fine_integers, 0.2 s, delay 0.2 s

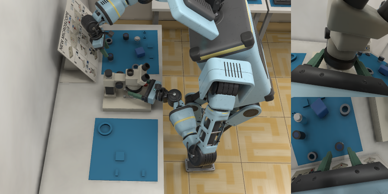R 581 -189 83, -31 0 -95, 1 100 0, 49. L 426 55 109, 93 -36 -5, -36 -93 -1, 85. Base. Camera 370 1084 1585, 0 -55 -84, -100 -1 1
58085,-18880,8343,-99,-28295,-56,4903,42635,5457,10903,20729,-3985,19837,8476,0,0,0

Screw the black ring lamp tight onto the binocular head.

58092,-18871,8361,-102,-28297,-51,4903,42498,5386,10618,23603,2349,22426,8114,-8,10,0
